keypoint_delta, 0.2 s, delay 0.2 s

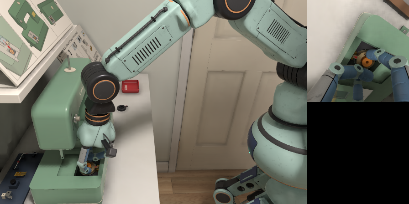R -140 498 487, -13 99 0, -99 -13 -5, 29, tips 0 19 119, 23 12 147, -19 12 147. Base. Camera 576, 2 52 86, 100 -5 0

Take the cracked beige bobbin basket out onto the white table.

R500504500495500499504501500t500501498i500500500m503499499 B500500500
